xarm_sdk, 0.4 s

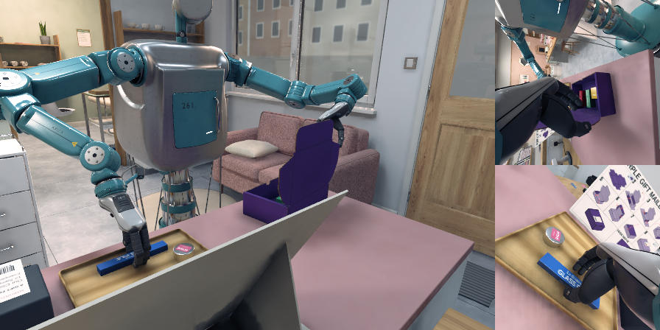R 442 -445 822, 0 0 -100, 99 -13 0, 40, tips 15 19 124, 21 74 125, 4 74 125. L 570 194 978, 44 -37 -82, 68 73 4, 36, tips 15 -21 124, 21 -73 125, 4 -73 125. Base. Camera 1012 -741 1223, -62 72 -31, 76 65 2
right.set_servo_cartesian([441.9, -444.5, 821.5, 179.8, 0.1, 82.3])
right.set_gripper_position(351)
right.move_thumb(14.7, 19.4, 123.9)
right.move_index(20.9, 73.9, 125.1)
right.move_middle(4.1, 74.2, 124.9)
left.set_servo_cartesian([569.9, 193.5, 977.8, 177.3, 34.8, 135.6])
left.set_gripper_position(321)
left.move_thumb(14.9, -21.5, 124.0)
left.move_index(21.1, -72.6, 125.4)
left.move_middle(4.1, -72.8, 125.2)
base.move(0.0, 0.0, 0.0)

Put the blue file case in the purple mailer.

right.set_servo_cartesian([441.8, -444.1, 821.5, 179.8, 0.1, 82.3])
right.set_gripper_position(275)
right.move_thumb(14.7, 24.4, 123.9)
right.move_index(20.9, 69.8, 125.1)
right.move_middle(4.1, 70.0, 124.9)
left.set_servo_cartesian([569.8, 193.8, 977.7, 177.3, 34.8, 135.6])
left.set_gripper_position(323)
left.move_thumb(15.1, -22.1, 123.9)
left.move_index(21.1, -73.2, 125.4)
left.move_middle(4.1, -72.9, 125.2)
